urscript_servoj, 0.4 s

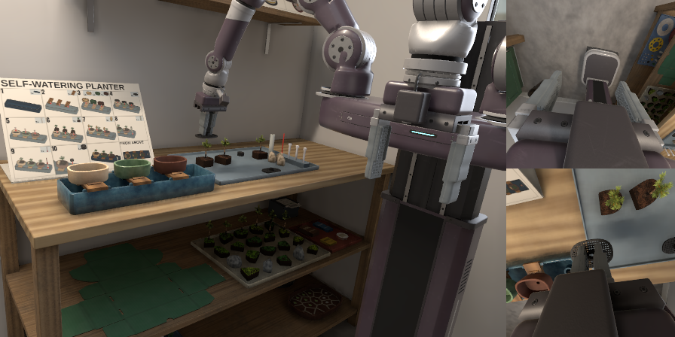R joints 75 38 23 93 -13 15 28, 164 -623 151, -1 -20 -98, -100 0 1, 15. L joints -4 12 24 114 0 30 4, 378 167 251, 0 0 -100, 0 -100 0, 94. Torso joints 844. Base. Camera 850 383 380, -65 -71 -27, -76 65 10
servoj([1.3072, 0.6558, 0.4095, 1.6291, -0.2350, 0.2563, 0.4845]) # right
rq_move(216) # right
servoj([-0.0657, 0.2033, 0.4155, 1.9983, -0.0026, 0.5239, 0.0677]) # left
rq_move(0) # left
set_torso([0.844])
set_base([0.000, 0.000, 0.0000])

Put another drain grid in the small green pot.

servoj([1.0245, 0.6590, 0.4445, 1.5529, -0.3306, 0.3256, 0.8492]) # right
rq_move(228) # right
servoj([-0.0654, 0.2036, 0.4153, 1.9981, -0.0007, 0.5245, 0.0659]) # left
set_base([0.000, 0.000, 0.0002])
